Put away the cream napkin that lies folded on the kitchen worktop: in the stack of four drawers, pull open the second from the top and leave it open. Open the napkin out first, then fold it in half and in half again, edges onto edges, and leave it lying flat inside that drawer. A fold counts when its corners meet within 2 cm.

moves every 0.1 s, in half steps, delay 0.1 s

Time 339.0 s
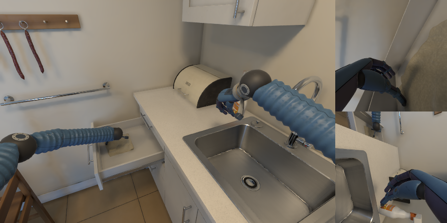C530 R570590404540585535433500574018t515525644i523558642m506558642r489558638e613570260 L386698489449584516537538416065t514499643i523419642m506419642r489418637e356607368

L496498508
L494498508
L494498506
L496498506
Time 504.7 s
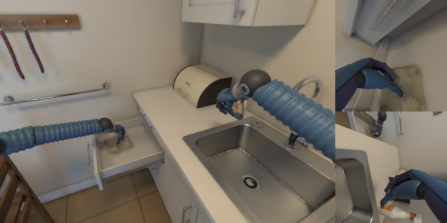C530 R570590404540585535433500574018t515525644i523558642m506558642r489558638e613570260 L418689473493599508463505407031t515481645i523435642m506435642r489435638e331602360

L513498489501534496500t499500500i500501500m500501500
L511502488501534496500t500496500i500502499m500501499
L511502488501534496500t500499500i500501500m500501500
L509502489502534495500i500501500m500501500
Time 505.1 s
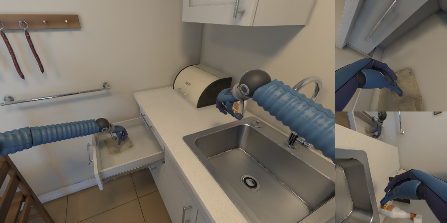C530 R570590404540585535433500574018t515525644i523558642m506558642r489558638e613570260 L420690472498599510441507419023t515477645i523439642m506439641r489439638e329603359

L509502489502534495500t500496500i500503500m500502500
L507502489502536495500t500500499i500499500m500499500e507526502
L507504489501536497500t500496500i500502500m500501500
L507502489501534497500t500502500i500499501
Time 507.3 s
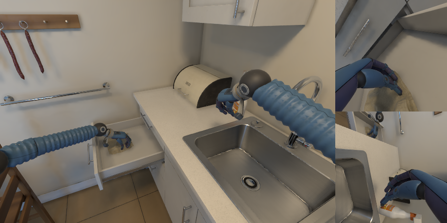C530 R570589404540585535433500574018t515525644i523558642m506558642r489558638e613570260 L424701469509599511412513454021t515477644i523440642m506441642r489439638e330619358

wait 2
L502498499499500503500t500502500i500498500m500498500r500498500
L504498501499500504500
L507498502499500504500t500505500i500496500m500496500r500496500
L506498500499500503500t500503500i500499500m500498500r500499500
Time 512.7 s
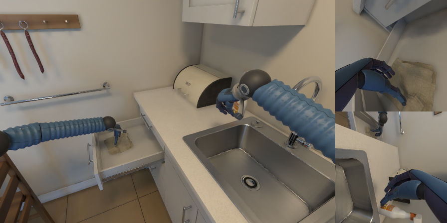C530 R570590404540585535433500574018t515525644i523558642m506558642r489558638e613570260 L411689477489599502504502400066t514499643i523418643m506419642r489417638e338599363

L480498505499464503500e536512513
L484500503499466503500e538512512
L487496505501470504500
L489494504501480504500
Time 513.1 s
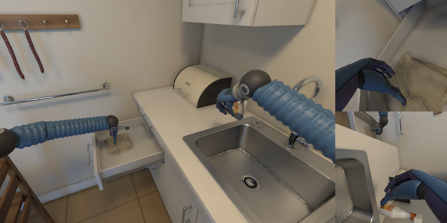C530 R570590404540585535433500574018t515525644i523558642m506558642r489558638e613570260 L407690478487599498530502405066t514499643i523418643m506419642r489417638e343599365

L494496500501488502500
L497496499
L499496498500498500500
hold
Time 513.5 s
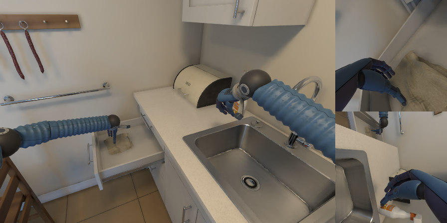C530 R570590404540585535433500574018t515525644i523558642m506558642r489558638e613570260 L405690479486599497540503409066t515499643i523418643m506419642r489417638e345599366

hold
L501494497500504500500
L504494494500510500500
L507494489499518498500
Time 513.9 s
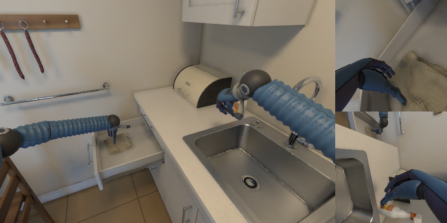C530 R570590404540585535433500574018t515525644i523558642m506558642r489558638e613570260 L405689479486599497539503408066t514499643i523418643m506419642r489417638e345599366

L510496486499526496500
L511496483499530496500
L513496483499534496500e478500491
L515494482499534496500e480500492
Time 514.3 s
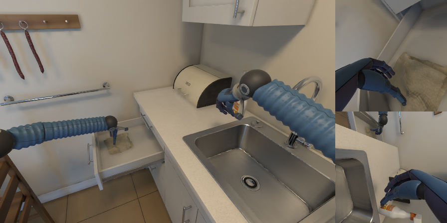C530 R570590404540585535433500574018t515525644i523558642m506558642r489558638e613570260 L407690476488599499521501402066t515499643i523418643m506419642r489417638e340599364

L513494483499534496500e483502493
L513496483499534496500e485504494
L513496483498534494500
L512496481498534494500
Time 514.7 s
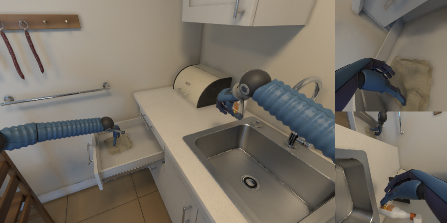C530 R570589404540585535433500574018t515525644i523558642m506558642r489558638e613570260 L410689473490600501495500400066t515499643i523418643m506419642r489417638e334598362

L512496481499534496500
L513496483499534496500
L511496482497534497500
L511496482497536497500e495504498
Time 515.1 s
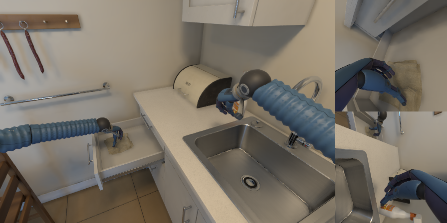C530 R570589404540585535433500574018t515525644i523558642m506558642r489558638e613570260 L413690470493600501470499405066t515499643i523418643m506419642r489417638e329599360

L511496482499536496500e495504498
L508496480499534496500e495508498
L507498478497534497500e497512497
L505500477497534497500
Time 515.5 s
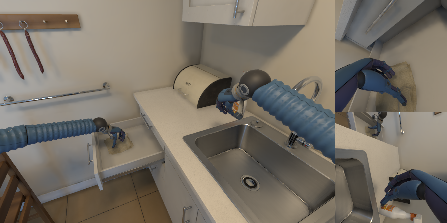C530 R570590404540585535433500574018t515525644i523558642m506558642r489558638e613570260 L415690466496600501447499415066t515499643i523418643m506419642r489417638e326599358

L505500477497534497500
L502504476497534499500
L502502476497534499500
L500502475497536499500
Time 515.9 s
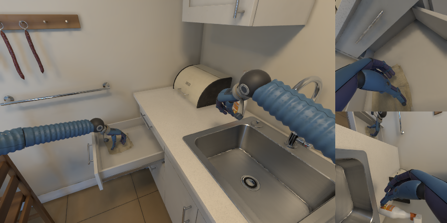C530 R570590404540585535433500574018t515525644i523558642m506558642r489558638e613570260 L416691462497600500427498432066t515499643i523418643m506419642r489417638e324602357

L500504475497536499500
L500504477497532499500e507520502
L502502480498528501500
L501498485500522500500
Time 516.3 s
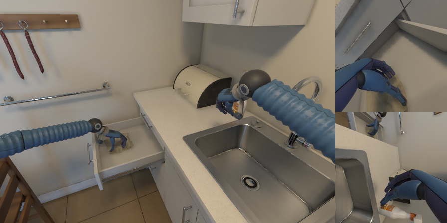C530 R570590404540585535433500574018t515525644i523558642m506558642r489558638e613570260 L416693457498600499413498451066t515499643i523418643m506419642r489417638e322606355

L501498489500514500500
L499498492
L501496496500502500500
hold
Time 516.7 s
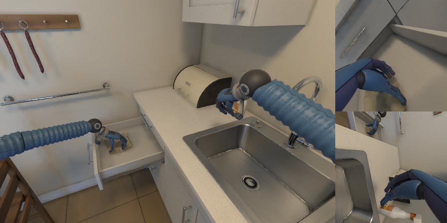C530 R570589404540585535433500574018t515525644i523558642m506558642r489558638e613570260 L416693455498600499409498459066t515499643i523418643m506419642r489417638e322608355

hold
L501478497t500502499i500498499m500498500r500498500
L503456497t500505499i500495500m500494500r500495500
L502432495t501508498i500491500m500491500r500492500
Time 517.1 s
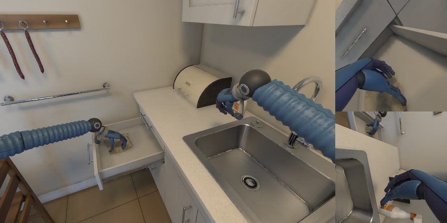C530 R570590405540585535433500574018t515525644i523558642m506558642r489558638e613570260 L416691455498600499409498460067t515500643i523417642m506417642r489416638e322607355

L502416493t500509498i500491500m500491500r500492500e496468501
L501404491500496500500t500506499m500495500e494460500
L501402485500492500500t500501500i500500499m500500501r500499500e488460496
L499406473500484500500t500503501i500498500m500498500r500498500e476460487
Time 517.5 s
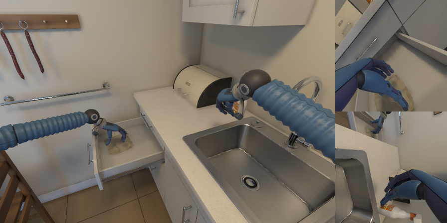C530 R570589404540585535433500574018t515525644i523558642m506558642r489558638e613570260 L416674454498600500409498458086t515509641i523408642m506408642r489408638e319600354

L498410463500474500500t500505502i500495500m500495500r500494500e468460479
L497420454501466497500t501505501i500491500m500491499r500491500e462462475
L496430451501464497500t500513498i500490500m500490500r500490500e464464474
L496440451502464499500t500512497i500489500m500489500r500490500
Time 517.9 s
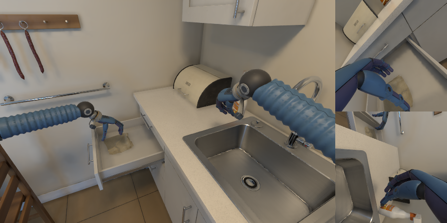C530 R570589404540585535433500574018t515525644i523558642m506558642r489558638e613570260 L416657446499600500420499441097t515513643i523401642m506401642r489400638e311591349

L498438452502464499500t500512496i500489500m500489500r500490500
L498444450499464498500i500493500m500493500
L498442450499464498500
L496442451502464499500
